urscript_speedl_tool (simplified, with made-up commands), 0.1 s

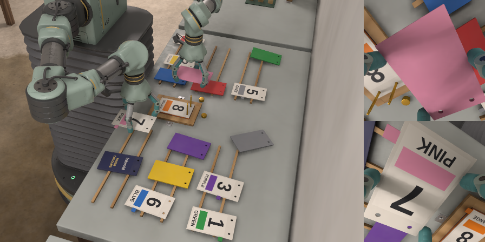R -124 876 940, 1 100 0, 29 0 96, 95, tips 0 -62 146, 45 27 147, -45 27 147. L 55 875 1154, 0 100 1, 32 0 95, 98, tips 0 61 146, 47 -28 147, -48 -29 147. Base. Camera 968, 1 69 72, 100 -2 0

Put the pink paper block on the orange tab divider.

right: speedl(in_tool([0.000, 0.000, 0.000, 0.00, 0.00, 0.00]), a=5)
right: rq_move(90)
right: set_thumb([0.000, 0.000, 0.000])
right: set_index([0.000, 0.000, 0.000])
right: set_middle([0.000, 0.000, 0.000])
left: speedl(in_tool([0.062, -0.217, 0.000, 0.03, -0.01, -0.05]), a=5)
left: rq_move(83)
left: set_thumb([0.000, 0.000, 0.000])
left: set_index([0.000, 0.000, 0.000])
left: set_middle([0.000, 0.000, 0.000])
set_base([0.000, 0.000, 0.00])
